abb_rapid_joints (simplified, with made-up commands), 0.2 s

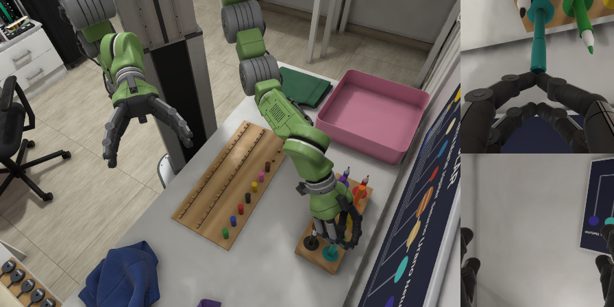R joints -9 -32 58 122 140 85 68, 534 -193 1185, 97 -11 -21, 9 99 -10, 126, tips 18 -74 147, 18 74 147, -18 74 147, -18 -74 147. L joints -11 44 10 53 139 88 89, 793 122 938, 58 14 -81, -25 97 -1, 0, tips 18 5 147, 18 -8 147, -18 -6 147, -18 6 147. Torso joints 688. Base. Camera 942 -183 1634, -57 21 -80, 43 90 -7
T_ROB_R: MoveAbsJ [-8.7,-31.7,58.4,121.6,140.1,84.5,67.8], v10, fine, tool0;
T_ROB_R: g_MoveTo 126.1;
T_ROB_R: Set_thumb [18.4,-73.9,146.7];
T_ROB_R: Set_index [18.4,73.7,146.7];
T_ROB_R: Set_middle [-18.4,73.7,146.7];
T_ROB_R: Set_ring [-18.4,-73.7,146.7];
T_ROB_L: MoveAbsJ [-11.0,44.1,10.2,53.2,139.3,88.2,89.3], v10, fine, tool0;
T_ROB_L: g_MoveTo 0.0;
T_ROB_L: Set_thumb [18.0,5.2,146.5];
T_ROB_L: Set_index [18.4,-7.9,147.0];
T_ROB_L: Set_middle [-18.4,-6.3,146.9];
T_ROB_L: Set_ring [-18.4,6.0,146.9];
Set_torso [688.1];
Set_base [0.0,0.0,0.0];

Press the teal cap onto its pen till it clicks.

T_ROB_R: MoveAbsJ [-8.7,-31.3,58.4,121.1,140.2,84.5,67.8], v20, fine, tool0;
T_ROB_R: Set_ring [-18.4,-73.6,146.7];
T_ROB_L: MoveAbsJ [-10.9,44.4,8.4,51.8,140.4,85.2,91.1], v80, fine, tool0;
T_ROB_L: Set_thumb [18.3,-1.4,144.0];
T_ROB_L: Set_index [18.4,1.8,143.1];
T_ROB_L: Set_middle [-18.4,4.1,142.4];
T_ROB_L: Set_ring [-18.4,-4.4,142.4];
Set_base [-0.1,-0.1,0.0];
